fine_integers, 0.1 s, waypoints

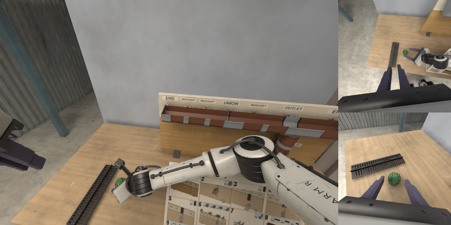R 508 153 75, 46 44 -77, 69 -73 0, 74. L 388 279 394, 35 0 -94, 0 -100 0, 20. Base. Camera 159 -10 658, 83 -9 -54, -11 -99 0
50807,15271,7549,-25404,-10118,-9220,7439,38764,27881,39401,-30920,-23,-5525,2015,0,0,0

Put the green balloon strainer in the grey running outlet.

52394,16909,4949,-25417,-9991,-9155,7439,38653,27908,39267,-30927,-26,-5526,2015,33,0,6
